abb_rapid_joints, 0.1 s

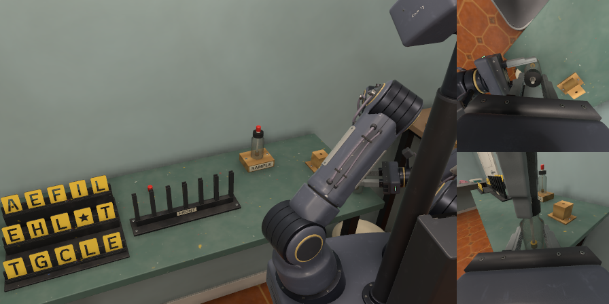R joints 52 47 20 123 68 49 9, 404 -145 49, 41 89 -21, 91 -42 0, 42. L joints -74 63 -48 80 29 66 167, 403 -145 111, 0 0 -100, 63 78 0, 35. Torso joints 518. Base. Camera -551 468 894, 80 -16 -58, -19 -98 1
T_ROB_R: MoveAbsJ [51.6,47.2,19.9,122.7,68.0,49.1,9.1], vmax, fine, tool0;
T_ROB_R: g_MoveTo 42.1;
T_ROB_L: MoveAbsJ [-74.0,63.2,-47.6,80.1,29.2,65.8,166.6], vmax, fine, tool0;
T_ROB_L: g_MoveTo 34.7;
Set_torso [517.5];
Set_base [0.0,0.0,0.0];

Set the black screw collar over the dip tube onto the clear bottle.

T_ROB_R: MoveAbsJ [51.8,47.2,19.9,122.6,67.9,49.4,9.1], vmax, fine, tool0;
T_ROB_R: g_MoveTo 37.2;
T_ROB_L: MoveAbsJ [-74.3,63.1,-47.6,80.5,29.1,65.7,166.7], vmax, fine, tool0;
T_ROB_L: g_MoveTo 0.0;
